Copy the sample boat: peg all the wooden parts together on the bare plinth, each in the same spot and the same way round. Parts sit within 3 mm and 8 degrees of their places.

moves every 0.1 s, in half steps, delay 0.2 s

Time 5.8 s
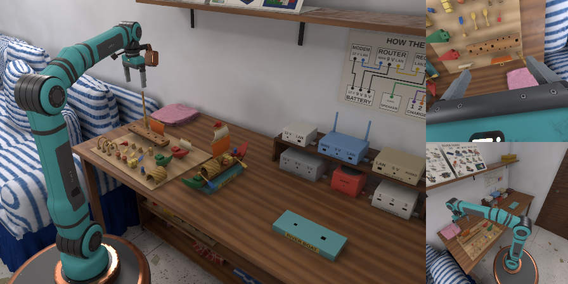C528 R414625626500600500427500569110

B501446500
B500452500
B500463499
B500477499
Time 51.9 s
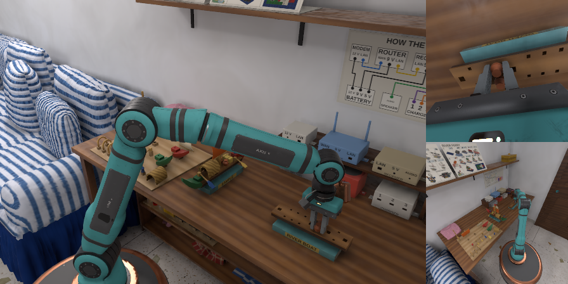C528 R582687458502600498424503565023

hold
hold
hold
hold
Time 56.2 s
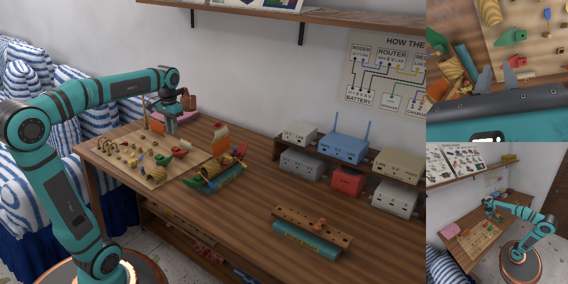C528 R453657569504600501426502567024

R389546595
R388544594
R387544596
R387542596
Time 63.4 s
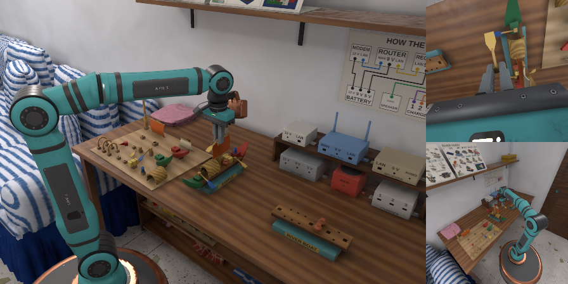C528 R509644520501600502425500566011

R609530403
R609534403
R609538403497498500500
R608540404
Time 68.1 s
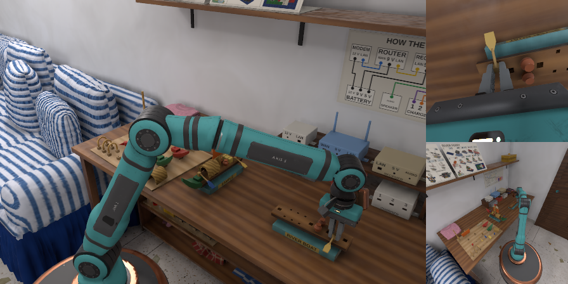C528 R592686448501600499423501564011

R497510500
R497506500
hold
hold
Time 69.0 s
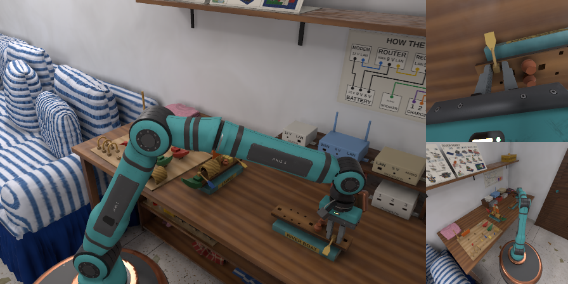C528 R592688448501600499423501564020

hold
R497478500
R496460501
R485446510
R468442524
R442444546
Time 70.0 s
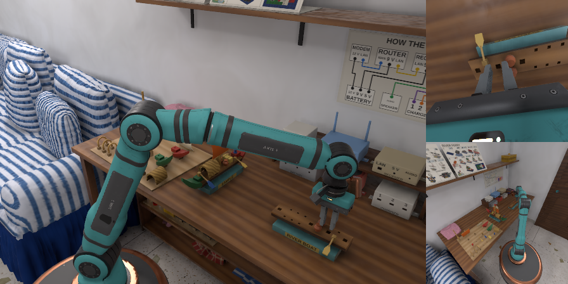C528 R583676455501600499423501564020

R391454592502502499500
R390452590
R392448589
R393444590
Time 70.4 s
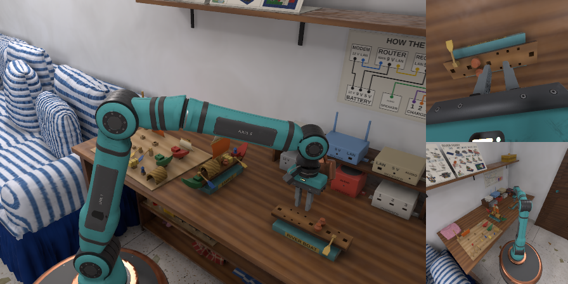C528 R566670470501600499424502565024

R394444589
R394442589503502500500
R394442589
R393444590
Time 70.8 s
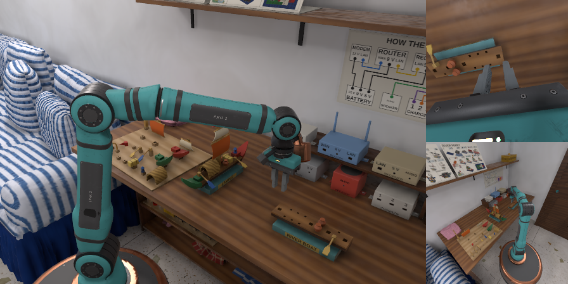C528 R549661484502600499424502565024

R393444591
R392448589
R391452591
R391456591503500500500
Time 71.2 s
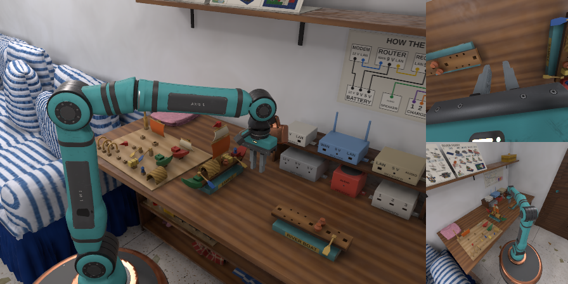C528 R533653499502600500425501566024

R389462592
R388468593503502500500
R386476595
R387484595
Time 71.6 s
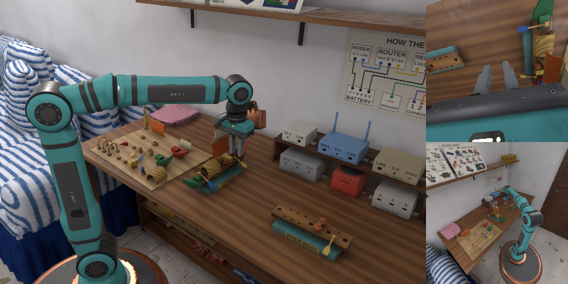C528 R515646514502600500425501566024

R387492596
R387500596503502500500
R387508596
R387516596
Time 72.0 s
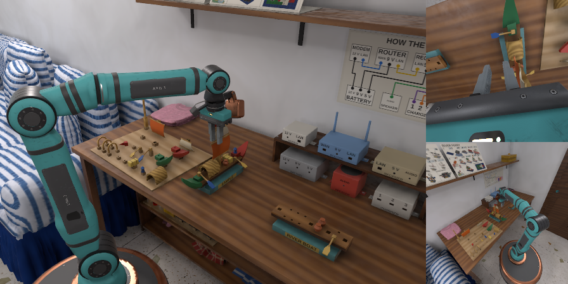C528 R498644529502600500425501566024

R388524594
R388528594503500500500
R390534593
R390536593
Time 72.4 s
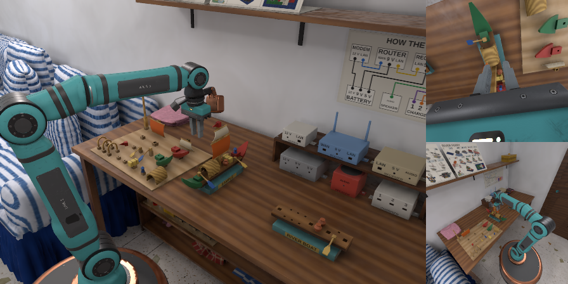C528 R480647544502600501426501567024

R391540592503502500500
R393542593
R393544593
R392544592
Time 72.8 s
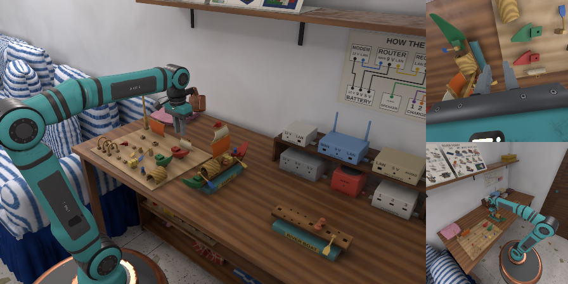C528 R462653559503600501426501567024

R392542593
R392542593
R391540594504502502500
R391544594
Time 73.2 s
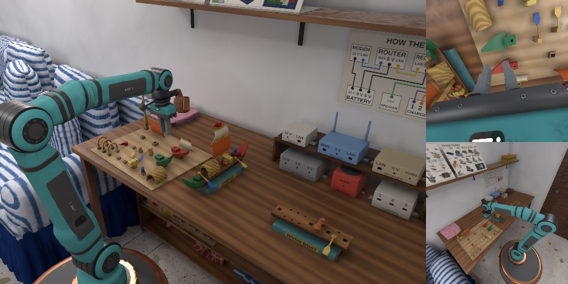C528 R446660574503600502426501568024

R391546592
R395556589
R401564584
R415578573
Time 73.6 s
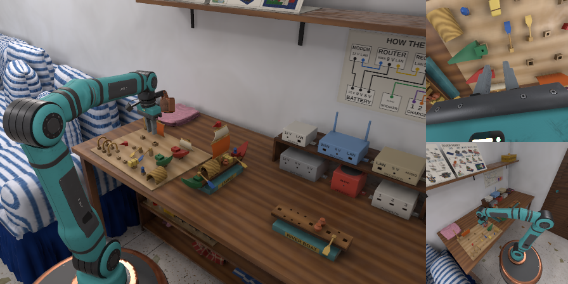C528 R428667588503600503427501568024

R432586559
R455584540
R474574522
R488554508
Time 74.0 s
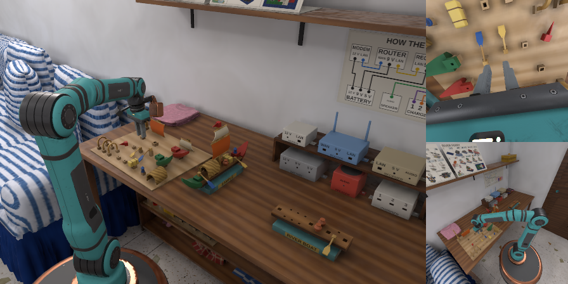C528 R415679600503600503427500568024

R494536503
hold
hold
hold
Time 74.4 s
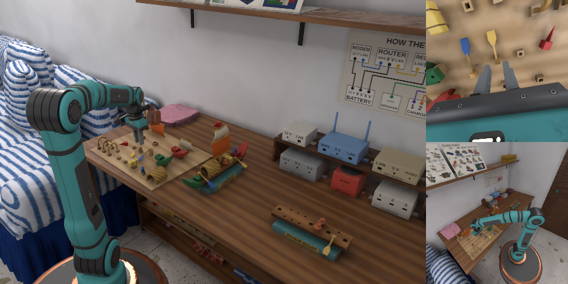C528 R413688602503600503427500568024

R500498497
hold
R500498497
hold
hold
R500498497
R502500496
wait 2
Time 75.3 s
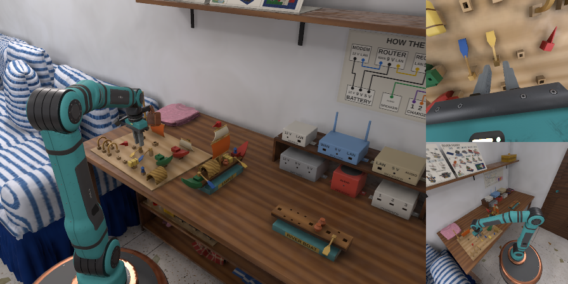C528 R413689602503600503427500568024

hold
R501512499501500499500
R501526499503500497500
R501532499
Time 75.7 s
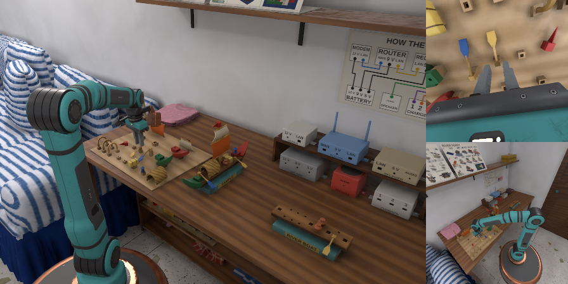C528 R413690602503600503427500568024

R501530499
R501520499
R501512499
hold
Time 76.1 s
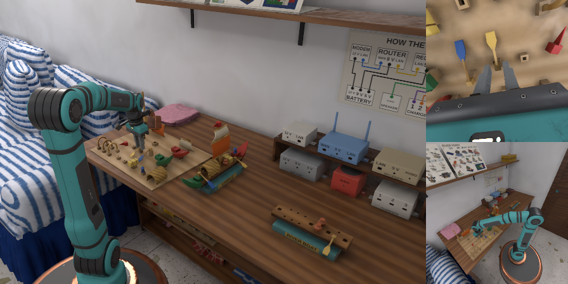C528 R414695602504600504427500568024

R499502499501500501500
hold
R500498497501500501476
R500498497500500500500
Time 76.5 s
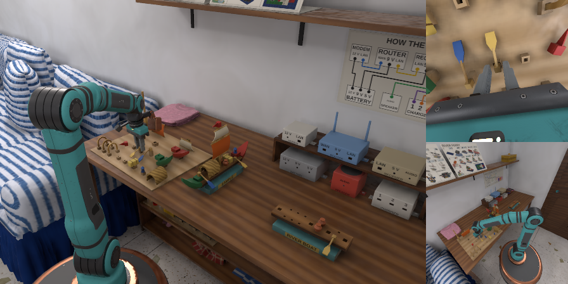C528 R414696602503600505427499568024

hold
hold
hold
hold
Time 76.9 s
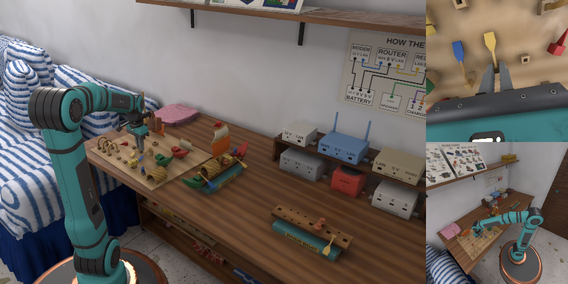C528 R414696602503600505427499568011

R500480497
R501462496
R506432492500504500500
R516412485500508500500
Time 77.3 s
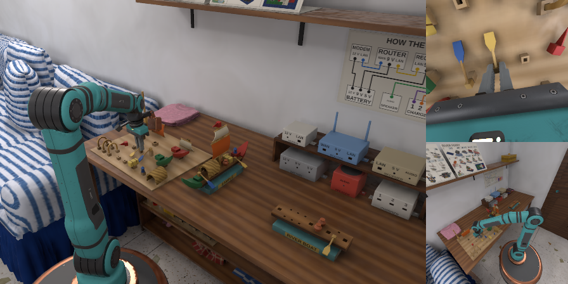C528 R414694602503600505427499568011

R537398467500518500500
R558398448500528500500
R579408429500540500500
R590422416500546500500
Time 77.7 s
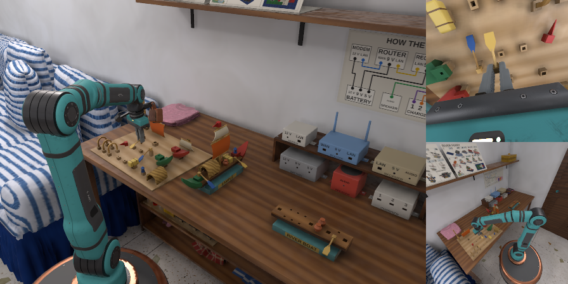C528 R418679598503600504433499574011

R594434409498548499500
R596444406498550499500
R595450403498550499500
R594454402498550499500
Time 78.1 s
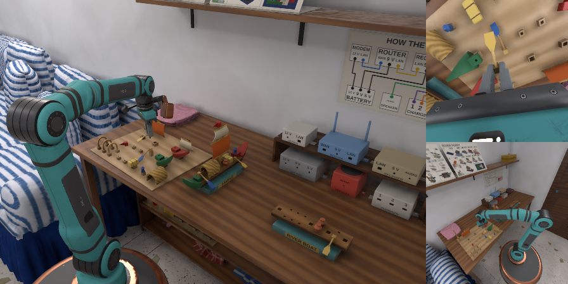C528 R433668584504600504454499589011

R594454398498550499500
R593454399498550499500
R592452396498550499500
R591452397498550498500
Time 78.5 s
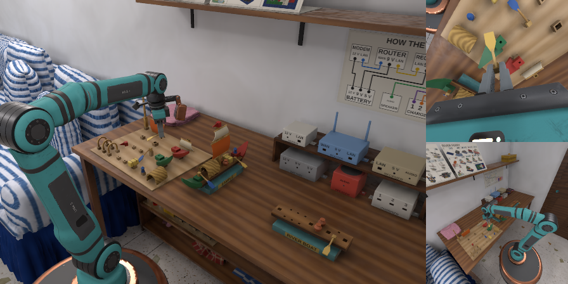C528 R448661569504600502480498598011

R591450396498552498500
R591452397498552498500
R592454398498550500500
R593456399498550500500
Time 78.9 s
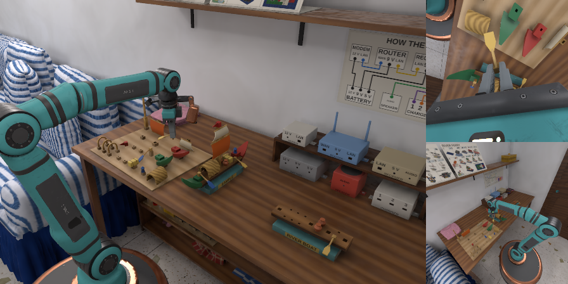C528 R463653553505600501508499600011

R595462401498550500500
R596464402498550499500
R598470403497550499500
R598474404497550499500
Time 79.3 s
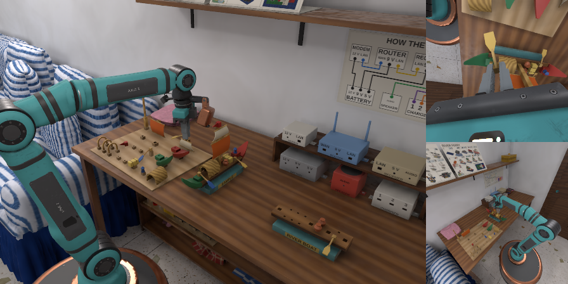C528 R478647537504600500535499594011

R600482407497552499500
R601488410500552500500
R603496413500552500500
R606502414500550500500
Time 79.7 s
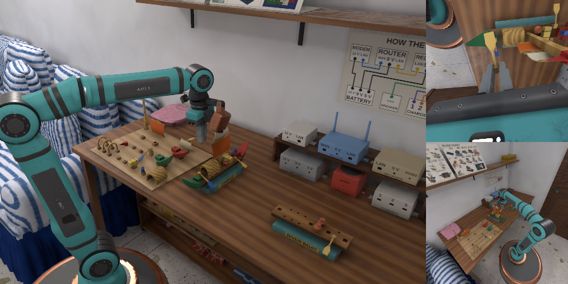C528 R493643523503600498560499580011

R609510418497550500500
R610516420497550500500
R611522424498550499500
R612528424498550499500
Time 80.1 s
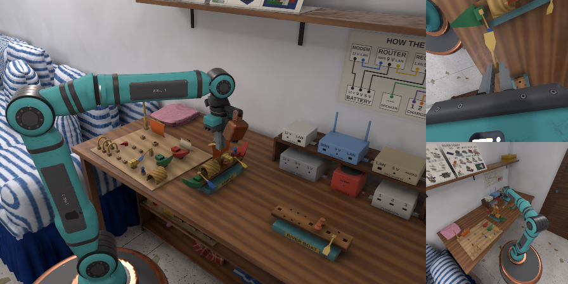C528 R510644510502600498580500561011

R614532426500550500500
R615536428500550500500
R616542430500550500500
R616544433498550499500
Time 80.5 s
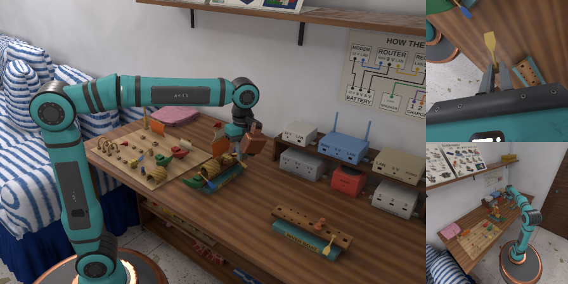C528 R529649498501600497593500536011

R616546433498550499500
R616546434498550500500
R615546435500550498500
R614546433500550498500
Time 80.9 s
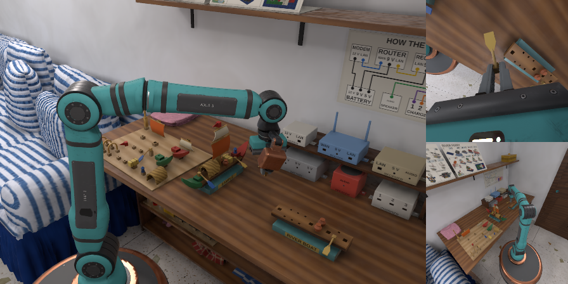C528 R548656487500600497600500509011

R613542433500550498500
R612540433500550500500
R612538431500550500500
R613536431500550500500
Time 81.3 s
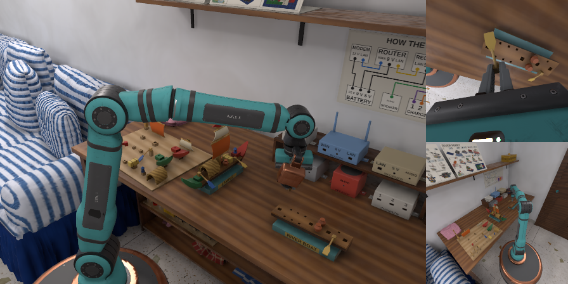C528 R566664477499600497598500481011

R611534428499550498500
R608534428499550498500
R600538429499548498500
R591546433500544500500
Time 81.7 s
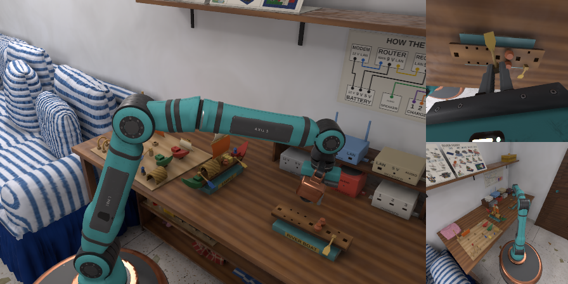C528 R585670465498600497589500455011

R568552447500534500500
R545554464499522498500
R521542481499512498500
R508528494
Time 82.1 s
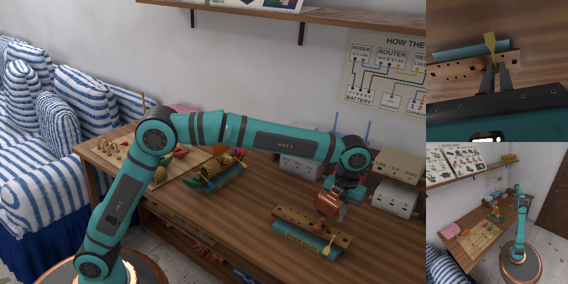C528 R598678456497600498578501437011

R500516497
hold
hold
hold
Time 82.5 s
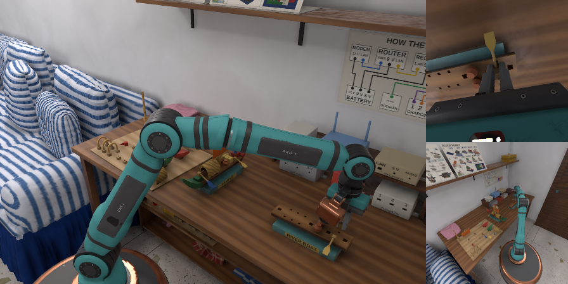C528 R599682455498600498576500435011

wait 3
R497494503
hold
hold
R496496501
hold
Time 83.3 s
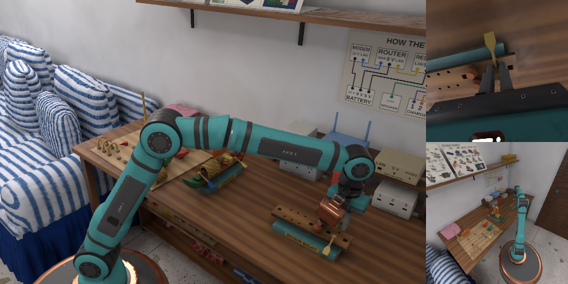C528 R599682455498600498576500435011

hold
R496502498
R496506498
R496510498
R496510498
R497510500
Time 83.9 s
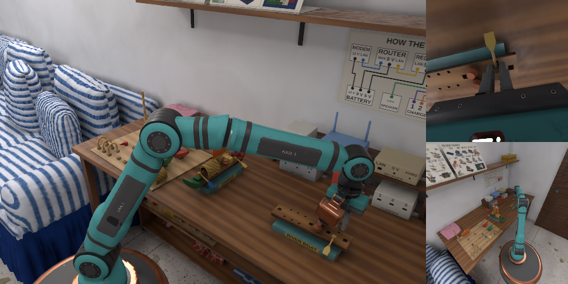C528 R598683455498600498576500436011

R497510500
hold
hold
hold
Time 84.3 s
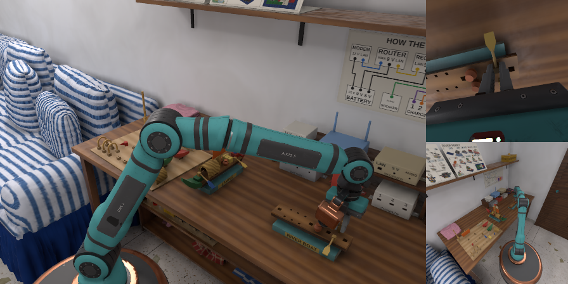C528 R598685455498600498576500436011

hold
R497500500
R497506500
R497510500
R499510498
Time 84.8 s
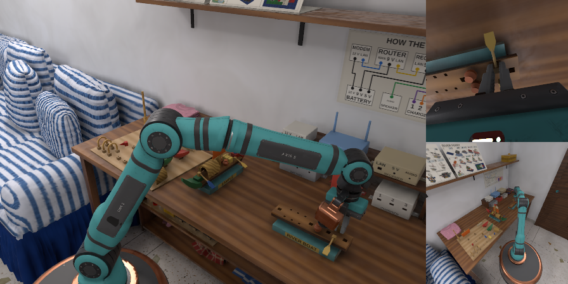C528 R598686455498600498576500436011

hold
R497502500
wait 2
R497500500500500500510
R497500500500500500509
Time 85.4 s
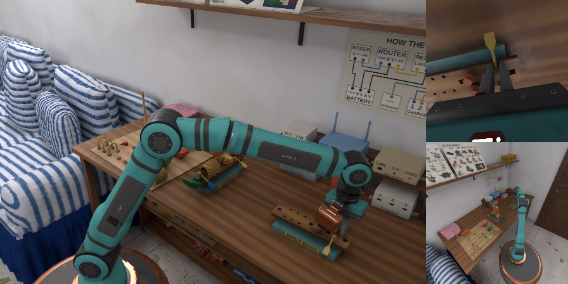C528 R598687455498600498576500436011

hold
hold
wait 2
R497480500
R496462501
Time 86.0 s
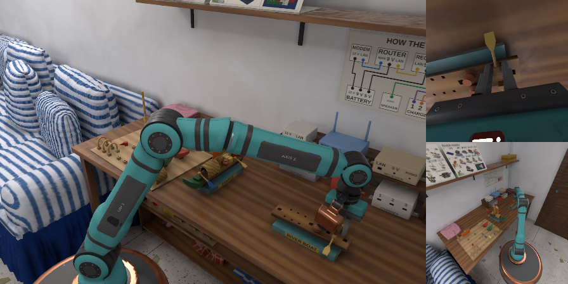C528 R598688455498600498576500436020

R482446510500496500500
R464442520502492499500
R432450537502484499500
R403458552502478499500
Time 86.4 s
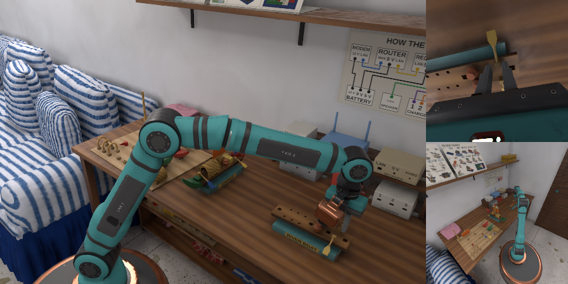C528 R596682456498600498578500437020

R382468561500474500500
R370474564500472500536
R365478561500472500500
R363478560500472500500
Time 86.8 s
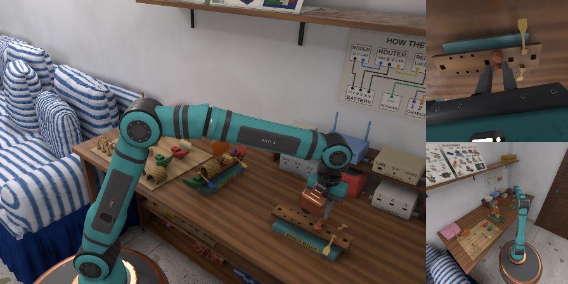C528 R580676465499600498585500447025

R360476557500470500500
R360474555500470500500
R359474553502470499500
R359474553503472501500
